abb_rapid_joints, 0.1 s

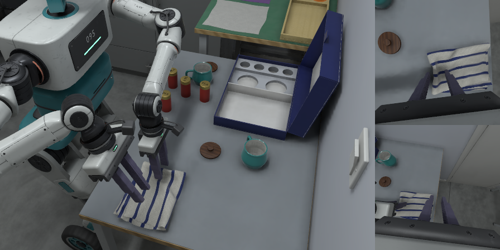R joints 79 80 -59 122 -97 90 41, 451 -360 219, 42 1 -91, 0 -100 -1, 26. L joints 92 -14 -105 73 -90 73 89, 412 -157 37, 10 -5 -99, 3 -100 5, 48. Torso joints 315. Base. Camera 717 -773 945, -23 65 -72, 95 32 -1
T_ROB_R: MoveAbsJ [79.4,79.6,-58.9,122.2,-96.9,89.7,40.9], vmax, fine, tool0;
T_ROB_R: g_MoveTo 25.7;
T_ROB_L: MoveAbsJ [91.7,-14.4,-104.6,72.6,-89.7,73.2,89.3], vmax, fine, tool0;
T_ROB_L: g_MoveTo 47.7;
Set_torso [314.9];
Set_base [0.0,0.0,0.0];

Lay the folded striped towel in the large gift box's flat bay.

T_ROB_L: MoveAbsJ [90.0,-15.0,-105.9,71.6,-90.8,71.6,89.3], vmax, fine, tool0;
Set_base [0.1,0.0,0.0];
